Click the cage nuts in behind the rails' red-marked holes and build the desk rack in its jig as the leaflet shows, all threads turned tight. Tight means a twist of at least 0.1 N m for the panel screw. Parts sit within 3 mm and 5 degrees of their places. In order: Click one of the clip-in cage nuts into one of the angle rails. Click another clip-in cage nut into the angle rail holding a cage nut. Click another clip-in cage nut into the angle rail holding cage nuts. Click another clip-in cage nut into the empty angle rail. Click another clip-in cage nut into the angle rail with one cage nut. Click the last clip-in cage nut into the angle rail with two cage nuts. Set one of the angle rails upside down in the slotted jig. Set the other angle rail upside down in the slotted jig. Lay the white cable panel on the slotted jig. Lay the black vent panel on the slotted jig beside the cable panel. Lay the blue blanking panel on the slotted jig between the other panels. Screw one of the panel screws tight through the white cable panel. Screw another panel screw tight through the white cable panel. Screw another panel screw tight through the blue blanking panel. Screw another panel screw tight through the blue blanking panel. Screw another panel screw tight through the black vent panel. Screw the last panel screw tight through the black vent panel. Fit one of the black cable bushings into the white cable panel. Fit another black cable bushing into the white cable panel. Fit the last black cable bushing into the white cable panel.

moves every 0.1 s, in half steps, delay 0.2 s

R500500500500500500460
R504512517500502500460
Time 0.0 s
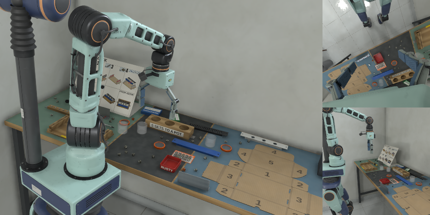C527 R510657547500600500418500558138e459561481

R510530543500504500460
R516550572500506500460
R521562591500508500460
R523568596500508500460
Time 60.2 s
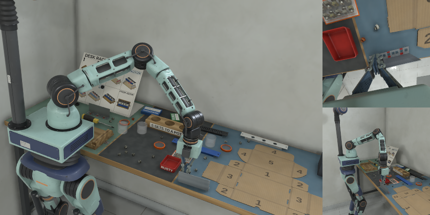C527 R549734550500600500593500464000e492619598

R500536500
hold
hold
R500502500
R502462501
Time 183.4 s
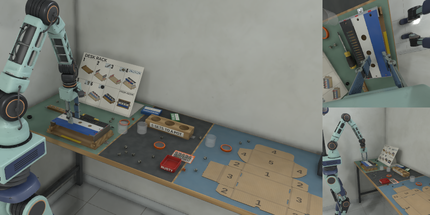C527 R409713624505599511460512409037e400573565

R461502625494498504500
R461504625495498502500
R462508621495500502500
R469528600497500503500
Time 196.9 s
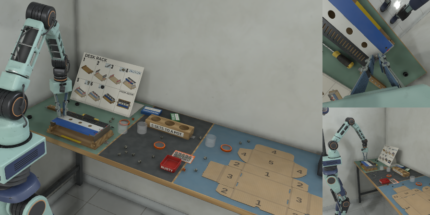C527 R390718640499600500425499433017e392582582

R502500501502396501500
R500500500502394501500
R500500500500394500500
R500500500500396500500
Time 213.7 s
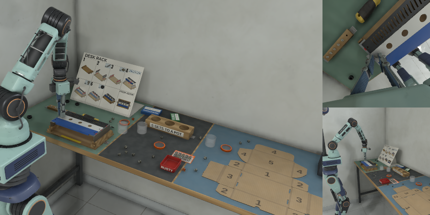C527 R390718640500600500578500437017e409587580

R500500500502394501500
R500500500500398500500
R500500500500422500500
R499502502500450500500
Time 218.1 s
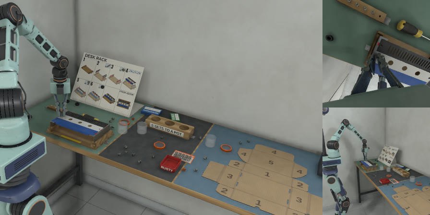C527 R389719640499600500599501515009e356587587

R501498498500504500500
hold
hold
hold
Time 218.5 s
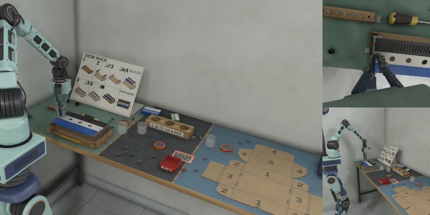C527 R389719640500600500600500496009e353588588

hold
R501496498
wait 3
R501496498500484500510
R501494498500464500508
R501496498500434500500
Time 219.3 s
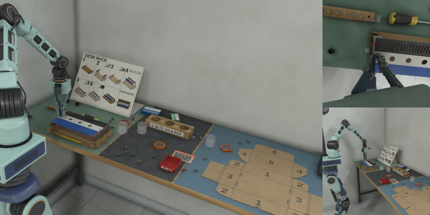C527 R389719640500600500600500498009e353588588

R500500500500406500500
R500500500500394500500
R500500500500392500500
R500500500500392500500
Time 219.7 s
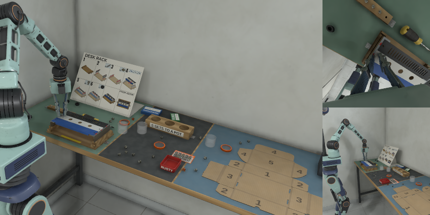C527 R390718640500600500586500551017e358586587

R499500502500392500500
R500500500500392500500
R500500500500392500500
R500500500499390502500
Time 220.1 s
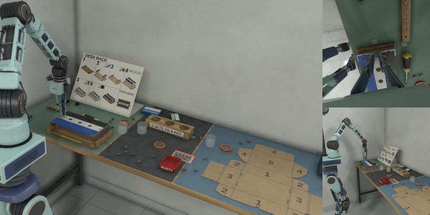C527 R390718640500600500513500599017e368582585

R500500500499392502500
R500500500500392500500
R500500500500392500500
R500500500500392500500
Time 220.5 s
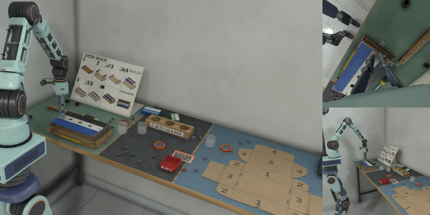C527 R390718640500600500437500577017e377581584

R500500500501392503500
R500500500499392502500
R500500500500392500500
R498500499500392500500
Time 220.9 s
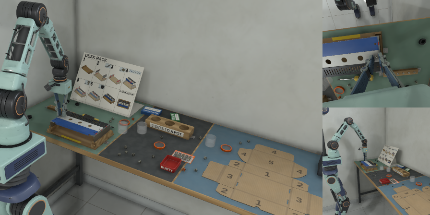C527 R390718640499600500401499517017e383581583

R501500498500392500500
R500500500500392500500
R500502500500390500500
R500502500500392500500
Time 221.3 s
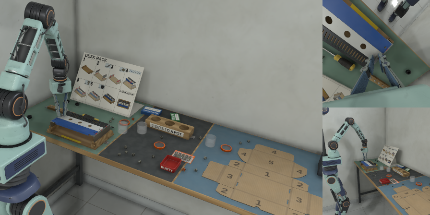C527 R390718640500600500420500440017e390581582

R500500500499392502500
R500500500501392503500
R500500500502392501500
R500500500500392500500
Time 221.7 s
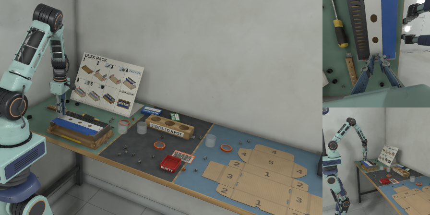C527 R390718640499600500499500400017e401584581

R500500500500392500500
R500502500500392500500
R500500500502392501500
R500500500500392500500
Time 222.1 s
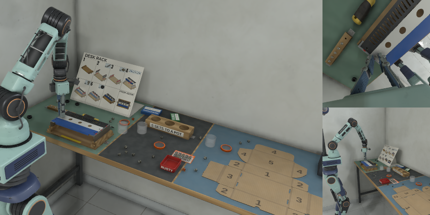C527 R390718640500600500564500423017e407586580

R500500500500392500500
R500500500500392500500e533518494
R500500500500396500500
R501502498500420500500e536524496
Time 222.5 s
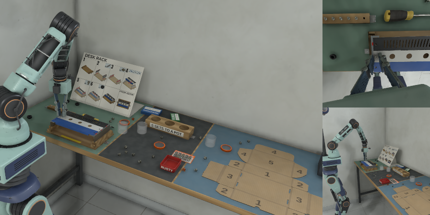C527 R390718640500600500600500493017e415590579

R500502500499450502500e539524495
R500502500501476503500
hold
hold
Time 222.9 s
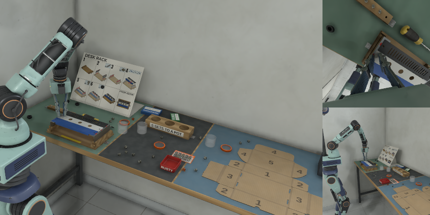C527 R390718640500600500590500543017e422594578

hold
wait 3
R499502502
hold
hold
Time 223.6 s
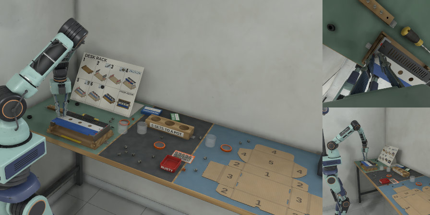C527 R390718640499600500590500544017e423595578

hold
Re506508500
R499500502500502500483
R499500502500514500500e503504503
R499500502498534499500
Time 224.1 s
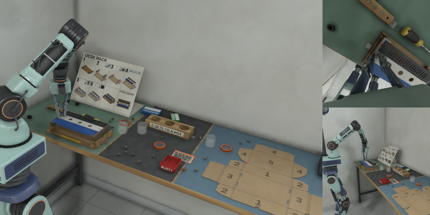C527 R390718640499600500590500544017e424595578

R500500500498566499500
R500500500500594500500
R500500500500606500500
R498500499500610500500
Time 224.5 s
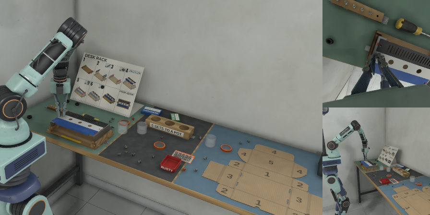C527 R390718640500600500600501509009e422594579

R498500499498610499500
R498500499498610499500
R497500501498608499500
R497500501500608500500
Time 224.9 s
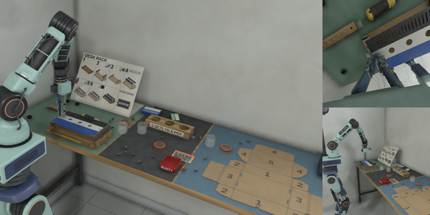C527 R390718640499600500575500434009e414589580

R497500501500608500500
R497500501500610500500
R497500501498610499500
R497500501500608500500
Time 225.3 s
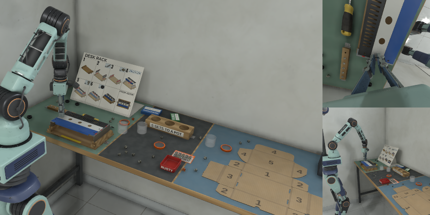C527 R390718640499600500503500400009e405585581

R497500501500610500500
R498500504500610500500
R498500504500610500500
R498500504500608500500
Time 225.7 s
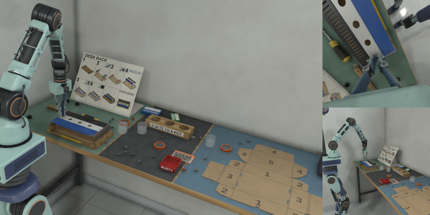C527 R390718640499600500429499429009e397583582

R499500502500608500500
R499500502500610500500
R499498502500608500500
R499498502500608500500
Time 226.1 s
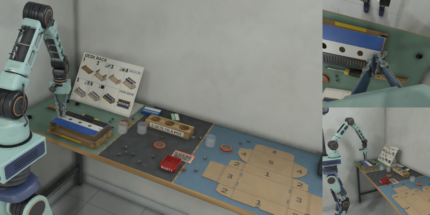C527 R389719640499600500400499504009e389582583

R499498502500608500500
R499498502500610500500
R499498502500608500500
R500498500500608500500
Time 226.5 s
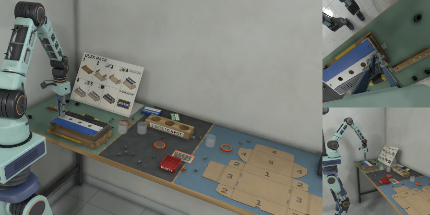C527 R389719640499600500442499581009e379582585

R500498500500608500500
R500498500500610500500
R500498500500610500500
R501498498500610500500
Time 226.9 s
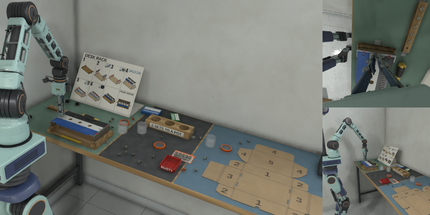C527 R389719641499600500509500600009e373582585

R501498498499608497500e464508502
R501498498499608497500
R498498499500610500500
R498498499500606500500
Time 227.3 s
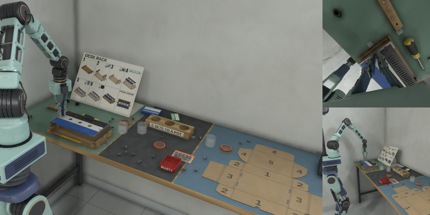C527 R389719641500600500578500562009e365584586

R500498500500576500500
R500498500500544500500
R500498500500520500500
hold
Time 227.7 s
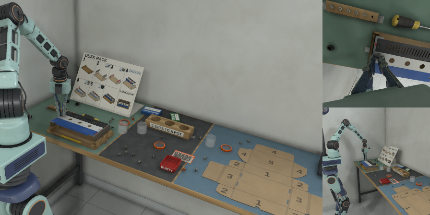C527 R389719641500600500600500501009e358586587

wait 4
R498496499
hold
hold
R498498499500500500511
hold
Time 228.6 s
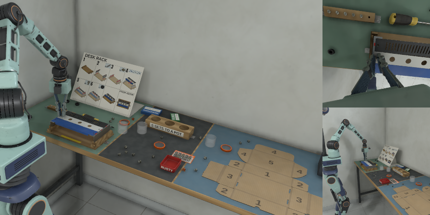C527 R389718641500600500600500496009e357586587

hold
hold
R503500499
R503492499
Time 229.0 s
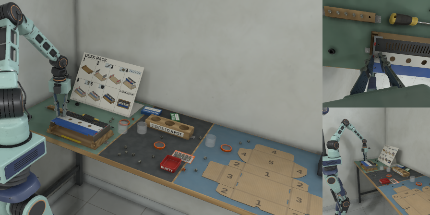C527 R389718641500600500600500496020e357586587

R500486500
R500488500
R500496500
hold
